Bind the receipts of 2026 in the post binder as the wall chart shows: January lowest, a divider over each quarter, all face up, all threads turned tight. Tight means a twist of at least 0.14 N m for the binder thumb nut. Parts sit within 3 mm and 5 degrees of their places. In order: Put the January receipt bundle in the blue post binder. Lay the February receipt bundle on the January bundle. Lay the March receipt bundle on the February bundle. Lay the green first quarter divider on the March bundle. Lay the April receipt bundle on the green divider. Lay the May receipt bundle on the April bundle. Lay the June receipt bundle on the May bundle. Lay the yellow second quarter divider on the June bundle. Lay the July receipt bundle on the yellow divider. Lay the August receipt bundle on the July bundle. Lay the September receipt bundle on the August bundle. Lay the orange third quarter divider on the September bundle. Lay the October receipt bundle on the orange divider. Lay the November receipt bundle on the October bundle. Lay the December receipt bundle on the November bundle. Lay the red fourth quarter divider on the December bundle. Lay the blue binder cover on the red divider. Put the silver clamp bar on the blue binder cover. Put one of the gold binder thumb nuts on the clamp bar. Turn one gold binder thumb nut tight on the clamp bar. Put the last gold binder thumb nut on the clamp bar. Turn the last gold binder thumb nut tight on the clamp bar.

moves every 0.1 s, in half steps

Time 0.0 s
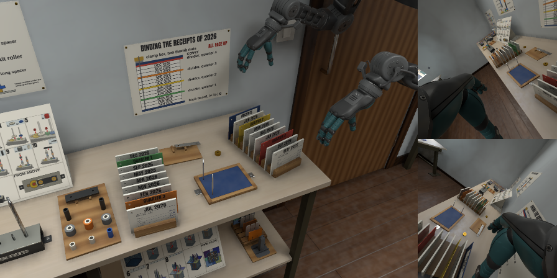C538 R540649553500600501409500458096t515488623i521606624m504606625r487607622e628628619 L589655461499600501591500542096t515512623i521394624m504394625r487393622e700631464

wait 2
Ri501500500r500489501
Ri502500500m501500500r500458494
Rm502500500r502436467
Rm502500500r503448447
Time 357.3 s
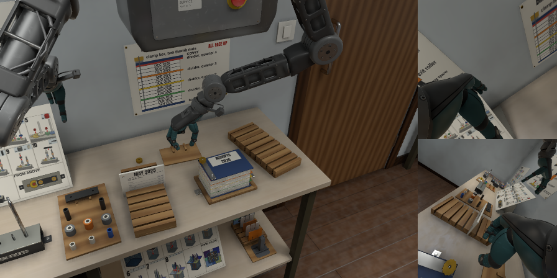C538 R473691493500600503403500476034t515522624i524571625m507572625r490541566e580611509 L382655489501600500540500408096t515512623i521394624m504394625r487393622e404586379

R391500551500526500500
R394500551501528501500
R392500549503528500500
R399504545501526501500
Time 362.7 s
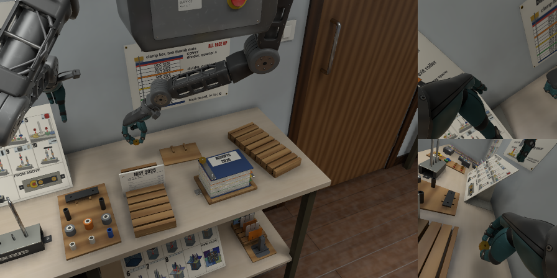C538 R431703511501600501400501509018t515532624i524565626m507564625r490543555e538619514 L382655489501600501540500408096t515512623i521394624m504394625r487393622e404586379

R525420482500490500500e551496513
R550450465499490499500t502509497r500501500e562500496
R572476453500492500500e576500484
R589494444500494500500e586496480
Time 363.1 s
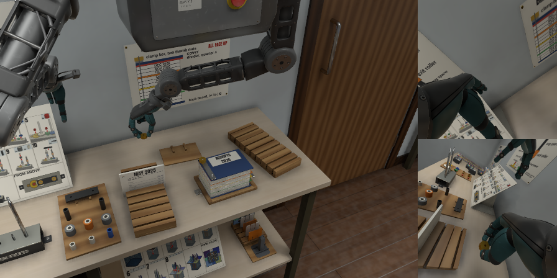C538 R440691505501600501400501502018t516532624i524565626m507564625r490543555e550619514 L381655489501600501540500408096t515512623i521394624m504394625r487393622e404586379

R595498438500494500500
R592500438500492500500
R593502437500492500500
R593500440501494499500
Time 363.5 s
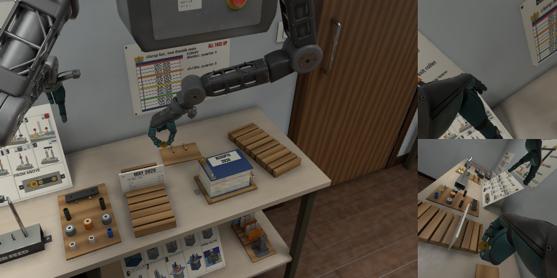C538 R461691492501600502400501497018t516532624i524565626m507564625r490543555e568616509 L381655489501600501540500408096t515512623i521394624m504394625r487393622e404586379

R595500438501494499500
R592500438500492500500
R593500440500492500500
R593500440500494500500
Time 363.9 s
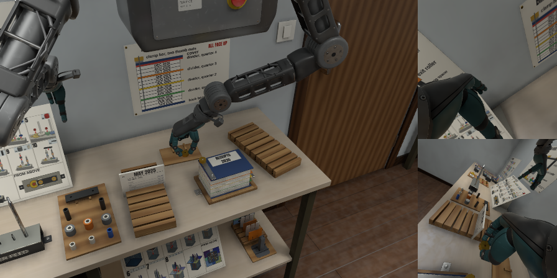C538 R478691481501600503400501492018t516532624i524565626m507564625r490543555e584610503 L382655489501600501540500408096t515512623i521394624m504394625r487393622e404586379

R591502440500494500500
R579508446500494500500e549466480
R567514456
R553522465
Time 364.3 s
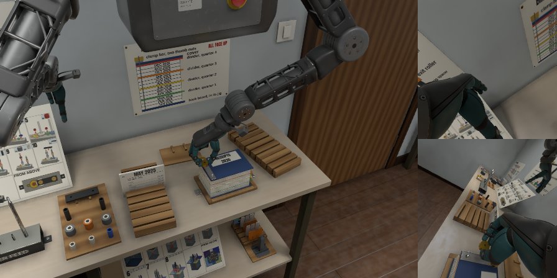C538 R496693469500600503401501489018t516532624i524565626m507564625r490543555e595603498 L381655489501600501540500408096t515512623i521394624m504394625r487393622e404586379

R545526471
R527518484
hold
hold
R500502500
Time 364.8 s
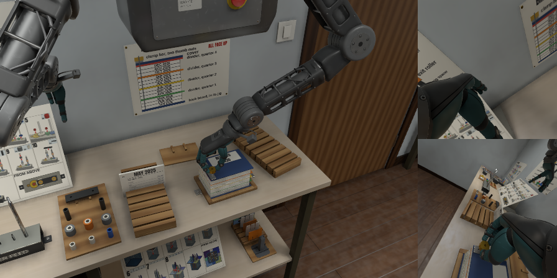C538 R500696466501600503401501489018t516532624i524565626m507564625r490543555e597601495 L381655489501600501540500408096t515512623i521394624m504394625r487393622e404586379

hold
hold
R497504500501498499500
R497508500
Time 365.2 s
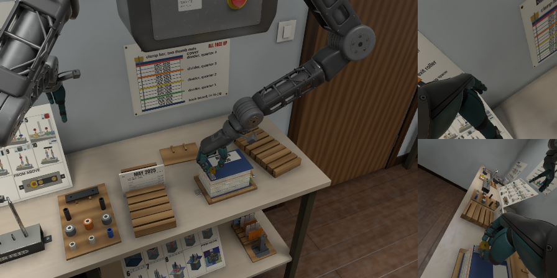C538 R500696466501600503401501488018t516532624i524565626m507564625r490543555e597601495 L382655489501600501540500408096t515512623i521394624m504394625r487393622e404586379

R499512501
R500510500
Rt502509498i498493498
R500502500
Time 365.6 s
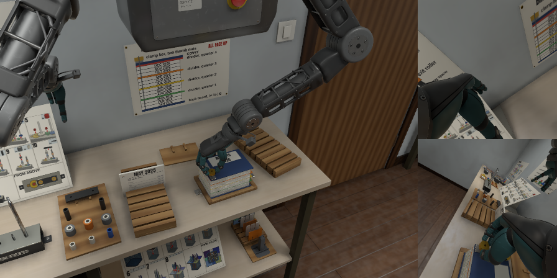C538 R500698466501600504401502488018t516532624i524565626m507564625r490543555e596602495 L382655489501600501540500408096t515512623i521394624m504394625r487393622e404586379

hold
hold
R500502500
R500506500
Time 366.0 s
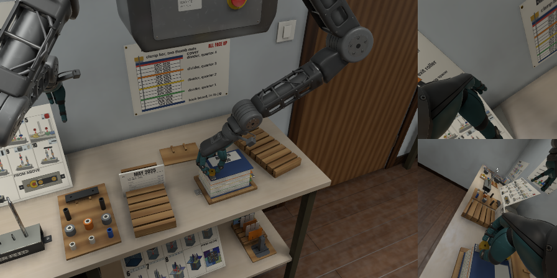C538 R500698466501600504401502488018t517531624i523565626m507563625r490543555e596602495 L382655489501600501540500408096t515512623i521394624m504394625r487393622e404586379

R500508500
R500508500
R500508500
R500508500
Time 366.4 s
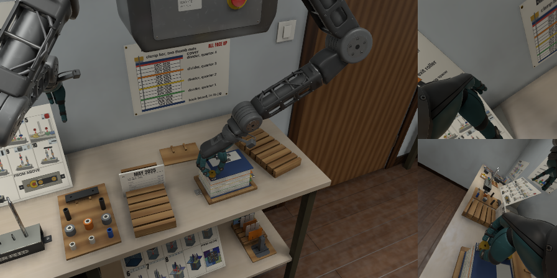C538 R500700466501600504401502488018t517531624i523565626m507563625r490543555e595602494 L382655489501600501540500408096t515512623i521394624m504394625r487393622e404586379

R500508500
R500508500
R500500500
hold
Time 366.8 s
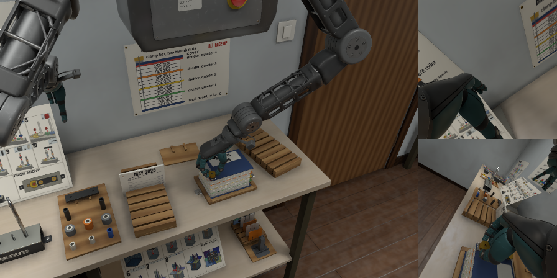C538 R500701467501600503401501488018t517531624i523565625m506563624r490543555e595603494 L382655489501600501540500408096t515512623i521394624m504394625r487393622e404586379

hold
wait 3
R500502497500498500500t500508497i500495498
R498502496500490500500t500504499i500498500m500499500
R498502496500460500500t500499500i500501500m500501500e483510558
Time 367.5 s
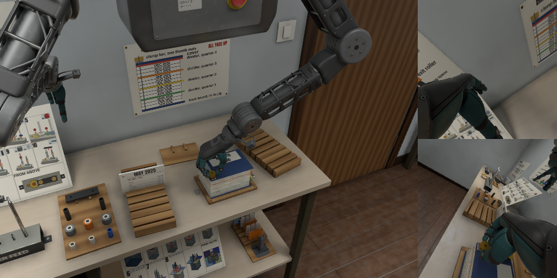C538 R500701466501600504401502487018t516531624i524565625m506563624r490543555e595603495 L382655489501600501540500408096t515512623i521394624m504394625r487393622e404586379

R500502497500428500500t501497500i500503500m500503500e466514600
R500502500500410500500t501496500i500505500m500504500e446514620
R500502500500406500500i500503500e432512618
R499500501497404500500t500498500e409510618
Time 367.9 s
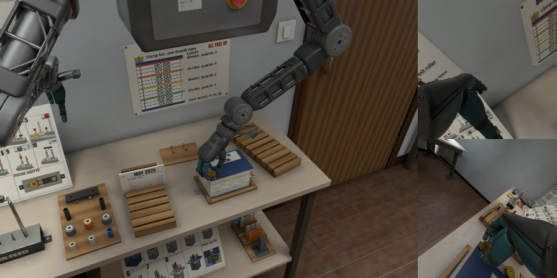C538 R500701466499600505424502435026t517527624i524569625m506567625r490543555e585606516 L382655489501600501540500408096t515512623i521394624m504394625r487393622e404586379

R499500501497398500500t499498500m500501500r500498504
R500502503499392499500r500499505
R500502503501388499500t498499500m500501500r500499505e356502584
R499502501499386499500r500499506
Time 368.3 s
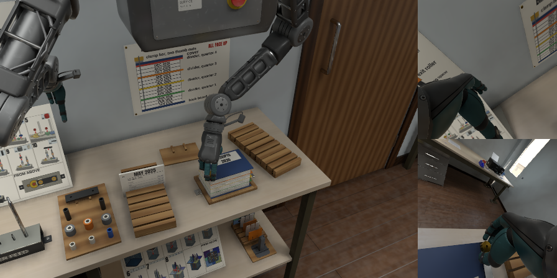C538 R499701466496600503487503401028t516525624i523569625m506568625r490542560e561606537 L381655489500600501540500408096t515512623i521394624m504394625r487393622e404586379

R499500501499384499500
R497502503499384499500r500499504e364504503
R497502500500384500500r500499502e400520466
R497502497500384500500e438536435
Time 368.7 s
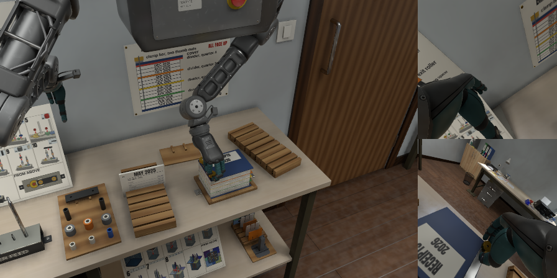C538 R499701466496600499563502422028t516526624i523569625m506569625r490541565e536608538 L381655489501600500540500408096t515512623i521394624m504394625r487393622e404586379

R497502494501384499500e463546417
R496502496501390499500e474542417
R496500496501428499500
Re494510475
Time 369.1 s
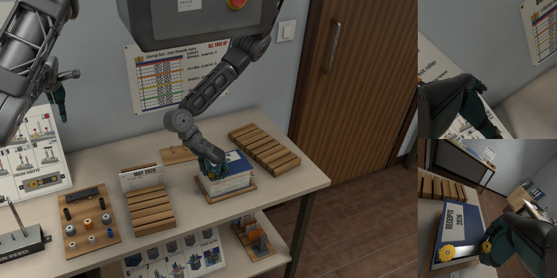C538 R499701465498600496598501481028t515525624i523569625m506569625r490540566e530615525 L381655489501600500540500408096t515512623i521394624m504394625r487393622e404586379

R497500503
R500500500501500501500
R499500499
hold
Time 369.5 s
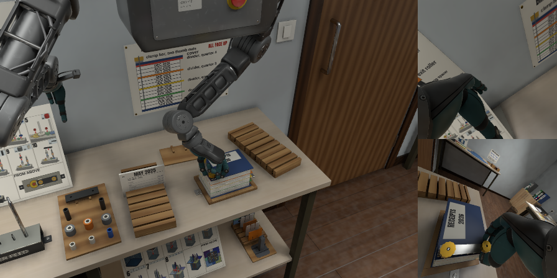C538 R499701465498600497599502483028t515525624i523569625m506569625r490540566e530615524 L382655489501600501540500408096t515512623i521394624m504394625r487393622e404586379

R500500497500498500500t500504500i500495500m500496500
R500500497500496500500
R500500497500520500500t500504500i500495500m500496500
R499500499500566500500t500504500i500496500m500496500
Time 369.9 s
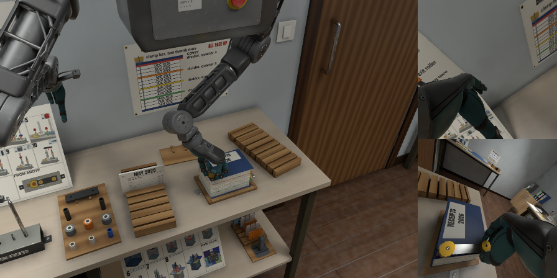C538 R499701465498600497598502481022t515528624i524565626m506566625r490540566e531615524 L381655489501600500540500408096t515512623i521394624m504394625r487393622e404586379

R500500500500602500500t500502500i500498500m500499500
R499500501499616499500t501506499i499496499m500498499r500500498
R499500499499616499500t502508497i499495498m500498498r500500497
R500500500500616500500
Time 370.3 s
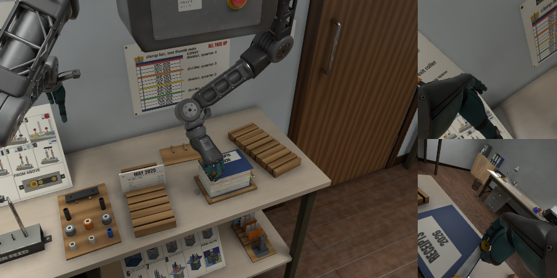C538 R498701465497600499558501418019t512530624i524564626m506563624r490540564e551615525 L381655489501600501540500408096t515512623i521394624m504394625r487393622e404586379

R501500501500616500500t505510497i499493498m500496499r500500497
R503498503500618500500t508509498r500500497
R504498501500618500500t507508499i499493498
R504498498500618500500i498492498r500501497
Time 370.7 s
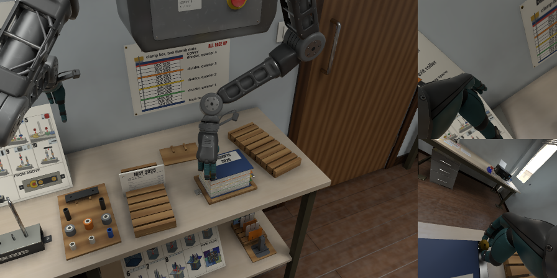C538 R498701466498600502480502402016t513531623i524564626m506560623r490540561e574611519 L381655489501600501540500408096t515512623i521394624m504394625r487393622e404586379

R506498497500612500500
R503498494500606503500
R503498494500600503500t506508498i499492498r500501498
R501498493500600500500e553468363
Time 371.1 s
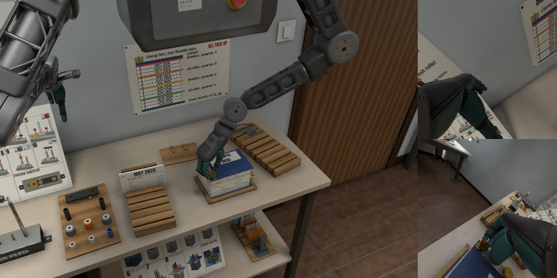C538 R499701467500600503418502443016t513531624i523564626m506559623r490541558e591605499 L382655489501600501540500408096t515512623i521394624m504394625r487393622e404586379

R498498493500598500500t505508498i499494498e533466352
R503496491501566501500t502503499i499498499
R504496490501524501500t499500500i500501500m500501500r500499501
R500498494501472501500t500498500i500503500m500503500e498510548
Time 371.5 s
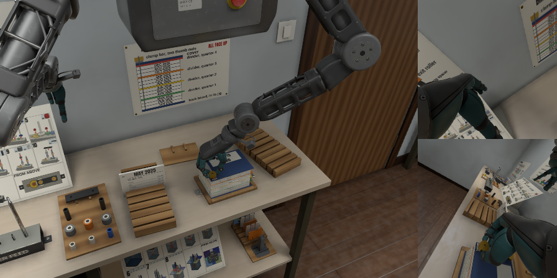C538 R500701466501600503401502486018t513529624i523564626m506560624r490542557e596600479 L381655489501600501540500408096t515512623i521394624m504394625r487393622e404586379

R500500494501432501500t500496500i500505500m500504500e484526615
R503502500501410501500t501497500m500504500e468528632
R501502499500402500500e451528624
R500500497499396499500m500502500r500500501
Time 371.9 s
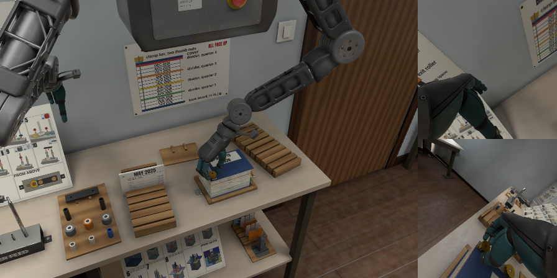C538 R500701466499600504417502444026t513526624i523569626m506564624r490541558e591605502 L382655489501600501540500408096t515512623i521394624m504394625r487393622e404586379

R500500500499390499500t501499500r500500502e413530611
R499500501500386500500m500502501r500499505
R499502499500384500500t501500500m500502501r500499505
R497502500499382499500t501500500m500502501
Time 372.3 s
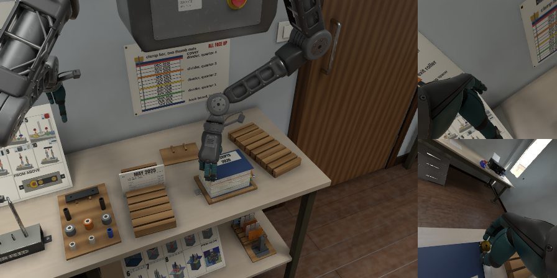C538 R499701466496600503489503401028t514525624i523569626m506567624r490540562e573611521 L382655489501600500540500408096t515512623i521394624m504394625r487393622e404586379

R497500500499382499500r500500503
R497500500499382499500
R499502499500382500500
R497502500500382500500t500504500i501494500m500496500r500500501
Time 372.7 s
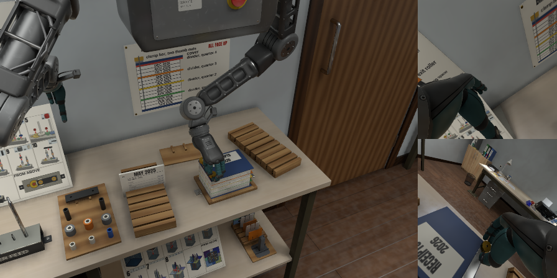C538 R499701465496600499564502423029t515525624i523569626m506568625r490540565e549614527 L382655489501600500540500408096t515512623i521394624m504394625r487393622e404586379

R497502500501382499500
R496502499501392499500t500504500i500494499m500496500e407506475
R497500497501430499500t500504500i500496499m500501500e451508473
R499500499501478499500t500501500i499498500m500499500
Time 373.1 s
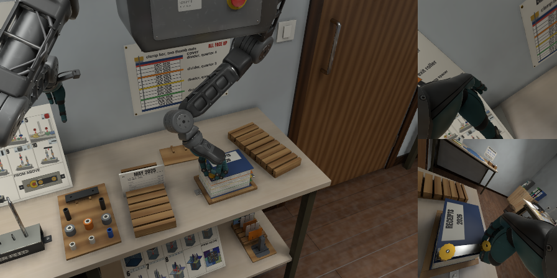C538 R499701465497600497598502479021t515529624i524564625m506565625r490540566e532616523 L381655489501600500540500408096t515512623i521394624m504394625r487393622e404586379

R497500500500542500500t500505499i499496499m500497499r500500499
R497500500500588500500r500500497e581504502
R497498500500614500500t500503499m500498499
R497498500500618500500t501504499i499495499m500498499r500500497
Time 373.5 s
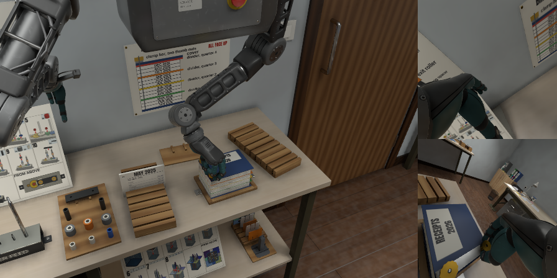C538 R499701465497600499579502438020t514530624i524564625m506564625r490540563e545616523 L382655489501600501540500408096t515512623i521394624m504394625r487393622e404586379

R497498500500618500500t502505499r500500497
R499500501500616500500t504506499m500498500
R501500501500616500500t505507498i499494498m500498499r500500497
R503498503500616500500r500501497
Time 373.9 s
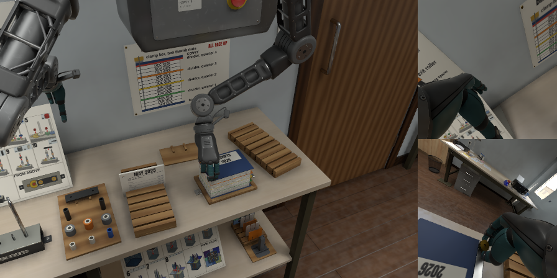C538 R498701465498600502508502400017t512531624i524564626m506562624r490540560e567613519 L381655489501600501540500408096t515512623i521394624m504394625r487393622e404586379

R503498500500618500500t502508498i499492498m500497499
R503498500500616503500r500501498
R503498497500606503500r500501498
R500498497500598503500
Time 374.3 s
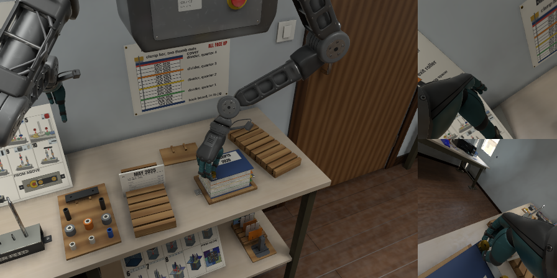C538 R499701466499600503434502424016t511531623i524564626m506560624r490541557e587607506 L382655489501600501540500408096t515512623i521394624m504394625r487393622e404586379

R498498496500592500500
R498496496501590501500r500501499
R498496496501584501500t503507499i499495499m500499500e519464347
R503498494501554501500t501503499i500498499m500500501
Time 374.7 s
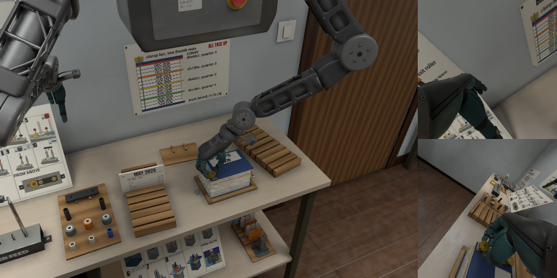C538 R500701466501600503403502478016t510531624i524563626m506560624r490543556e596601478 L382655489501600501540500408096t515512623i521394624m504394625r487393622e404586379

R501498496501514501500t501500500i500501500m500501500r500499501
R501498496503462500500t501497500i500504500m500503500e499514562
R501500496501422499500t501495500i500505500m500505499e487530621
R501502499501400499500e470536629
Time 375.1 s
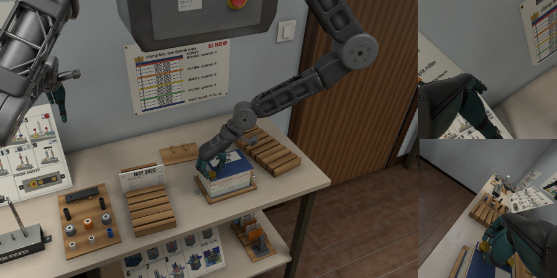C538 R500701466501600504408502462022t511528624i524566626m506563624r490542557e595602486 L382655489501600501540500408096t515512623i521394624m504394625r487393622e404586379

R500500497500392500500t500498500e452536623
R500500497497386500500t501500500i500502500m500502501r500500501
R499500501497384500500t502500500i499501500m500502501r500499505e417536601
R499502501499382499500t503499501m500502502r500499505
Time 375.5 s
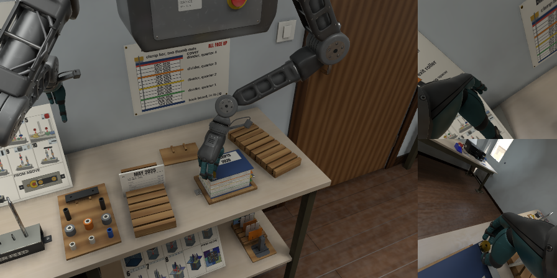C538 R500701466498600504460502409027t511526624i524569626m506566624r490541558e583609508 L382655489501600501540500408096t515512623i521394624m504394625r487393622e404586379

R498500496499382499500t503499501m500502501r500499506
R497500500500382500500r500500505
R497500500500382500500i500499500
R499502499499382499500t501500500r500500502
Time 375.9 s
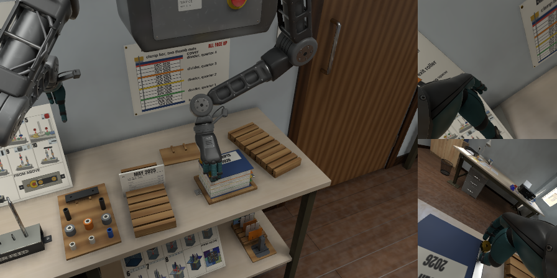C538 R499701466496600501539502408029t515525625i524569626m506568625r490540565e562615518 L382655489501600500540500408096t515512623i521394624m504394625r487393622e404586379

R497502500499382499500t501502500i500498500m500499500r500500501
R497502500500384500500t500506500i500494500m500495500
R499502499500384500500t499505500
R499502499501408499500t499505500i500494500m500495500
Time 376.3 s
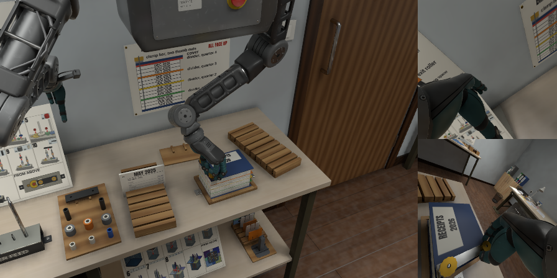C538 R499701465496600498589502455022t516529625i524566626m506566625r490540566e541617520 L381655489501600500540500408096t515512623i521394624m504394625r487393622e404586379

R497500497501450499500t500502499i500498499m500499499
R499500499501510499500t500507498i499496499m500497499r500500498
R497500500501568499500t500510497i499495498m500496498r500500497
R499498501500604500500t500506498i499496498m500498499
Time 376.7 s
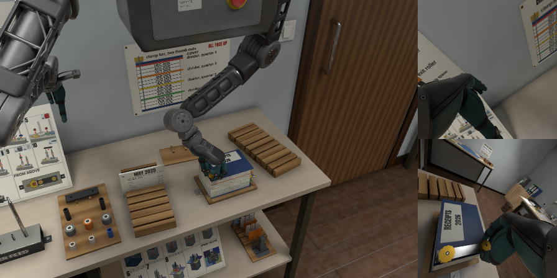C538 R499701465498600498594502465019t515530624i524565626m506564625r490541564e539618520 L381655489501600501540500408096t515512623i521394624m504394625r487393622e404586379

R500498500500616500500i499495498r500500497
R500498500500618500500t502506498m500498499r500500497
R499498499500618500500t503508498i499495499
R499498501499618501500t507509498i499494499r500500497
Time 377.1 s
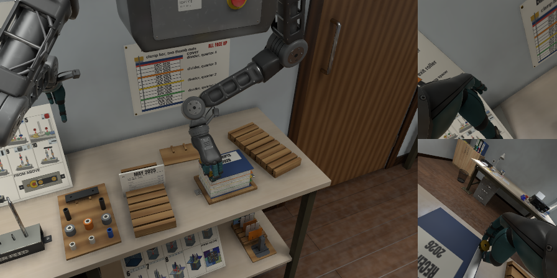C538 R498701465497600501538502408017t509531623i524564625m506562624r490541561e561616518 L381655489501600501540500408096t515512623i521394624m504394625r487393622e404586379

R503498503500618500500t510508499m500498500
R504498501500618500500t506507498i499493498r500501497
R504498498500616500500t505507499i499492498
R506498497499614501500r500501498e593464409
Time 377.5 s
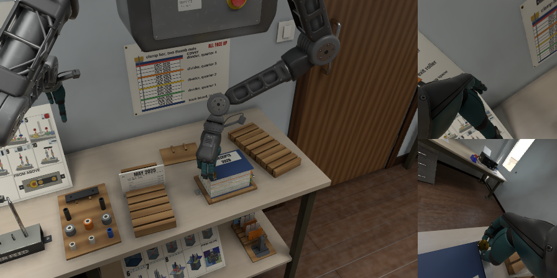C538 R498701466499600503458502409016t514531624i524565626m506561624r490541557e582610509 L381655489501600501540500408096t515512623i521394624m504394625r487393622e404586379

R503498494500610503500m500499499r500501499
R503498494501608501500e559462374
R500498494500606500500t505509498i498493498r500501499e539460363
R498498493499594501500e521462359
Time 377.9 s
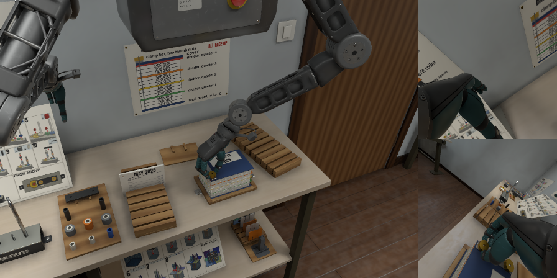C538 R499701467501600503407502463016t514531624i524564626m506560623r490542556e595603485 L382655489501600501540500408096t515512623i521394624m504394625r487393622e404586379

R500498492500556503500
R497498492501522501500
hold
hold
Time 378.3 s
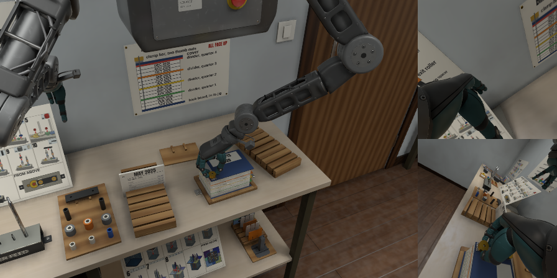C538 R500701467502600503401502488016t514530624i523564626m506560623r490543556e596599473 L382655489501600501540500408096t515512623i521394624m504394625r487393622e404586379

R501498493500496500500i499494498
R505498491500486500500t503504499i500497499
R505498491500456500500t500499500i500501500e503516583
R504500493500422500500t500496500i500502500m500502500e489528625
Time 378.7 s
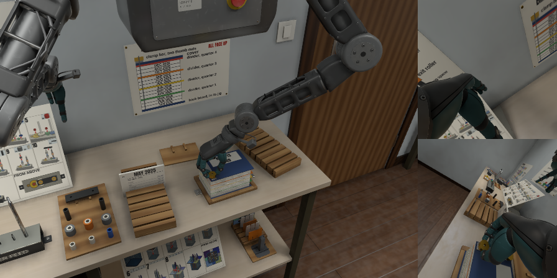C538 R500701466501600504402502482017t514531624i524565626m506560623r490543556e596601479 L381655489501600501540500408096t515512623i521394624m504394625r487393622e404586379

R504500493500400500500t500495500i500504500m500504500e472534631
R504500493500392500500t500495500m500504500e452536626
R504500493499386499500m500503500e433536616
R503502500499384499500m500501500e416536600
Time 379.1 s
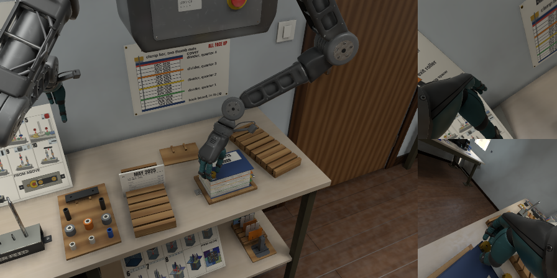C538 R500701465498600504443503418027t514525624i524569626m506566624r490543556e588607504 L382655489501600500540500408096t515512623i521394624m504394625r487393622e404586379

R500502500497384500500
R500502500497384500500m501500499
R499500501500384500500
R496500502500382500500t500499500m500499500r500500501
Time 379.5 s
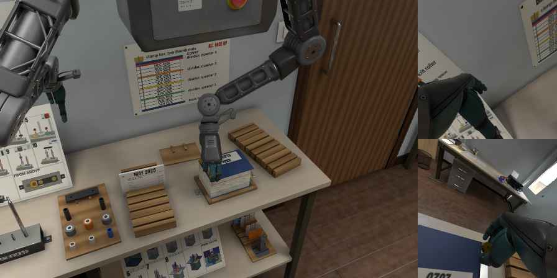C538 R500701465496600501519502402028t514525624i524569626m507566623r490543556e568614518 L382655489501600500540500408096t515512623i521394624m504394625r487393622e404586379

R494502500501382499500
R494502500501384499500t501501500i500497500m499503502r500499503
R494502500500384500500t500505500i500494500m500498502r500497510
R496502499500384500500i500494499
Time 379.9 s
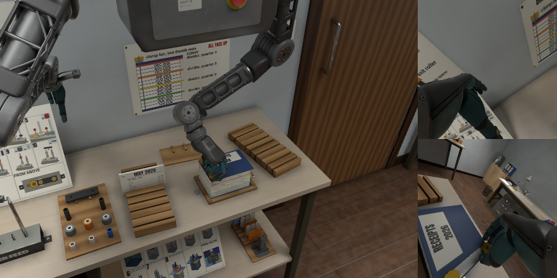C538 R500701465497600498584502446026t516526624i524567626m506567625r490541560e546617521 L382655489501600500540500408096t515512623i521394624m504394625r487393622e404586379

R496502499501410499500t499501500i500495499m500495500
R496500496501450499500t500502499i500498499m500499499
R497500497500510500500t500506499i500497500m500499499r500501499
R496500499501568501500t501510497i499496499m500497498r500500497
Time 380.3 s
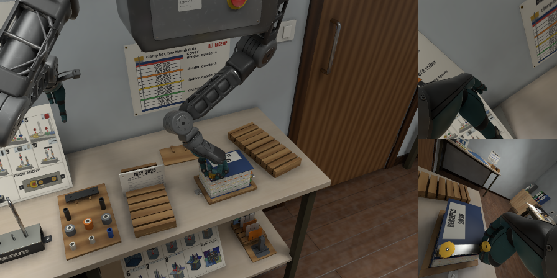C538 R499701465498600497598501480021t515528624i524563625m506564625r490540566e536617520 L381655489501600500540500408096t515512623i521394624m504394625r487393622e404586379

R499500499500606500500t500507498
R499498499500618500500t501507499i499494499m500495499r500500497
R500498500500618500500i499494498r500500497
R499498501500616500500t504509498
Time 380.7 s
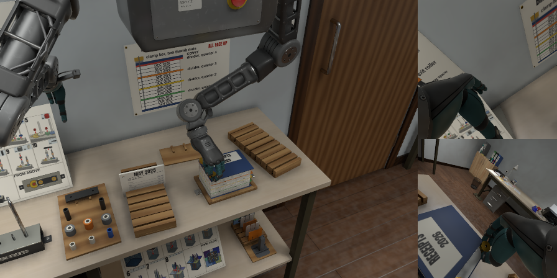C538 R499701465497600500556502417018t510529624i524562625m506562625r490540562e555616520 L382655489501600501540500408096t515512623i521394624m504394625r487393622e404586379

R500498503500618500500t508510498i499493498m500497499r500500497
R503498503500618500500t511510498i499492498m500498499
R504500501500618500500t508509498i498491498r500501497
R506500500500616500500
